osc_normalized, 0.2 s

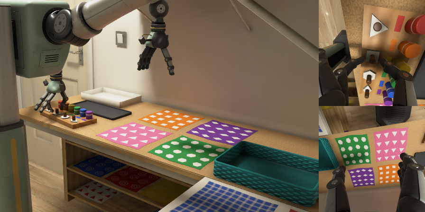R 380 -363 1111, 0 1 -100, 1 100 0, 126, tips 0 -75 145, 23 74 147, 0 74 147, -23 74 147. L 305 221 837, -2 2 -100, 100 -2 -2, 37, tips 0 28 145, 23 -102 129, 0 -27 147, -23 -103 129. Base. Camera -724 -1275 1373, 75 60 -28, 64 -77 3

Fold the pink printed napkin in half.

[0.002, 0.000, -0.001, 0.000, 0.000, 0.000, -1.00, 0.000, 0.000, 0.000, 0.000, 0.000, 0.000, 0.000, 0.000, 0.000, 0.000, 0.000, 0.000, 0.008, 0.005, 0.143, -0.024, -0.013, 0.015, 0.41, 0.000, 0.000, 0.000, 0.000, 0.000, 0.000, 0.000, 0.000, 0.000, 0.000, 0.000, 0.000, 0.000, 0.000, 0.000]
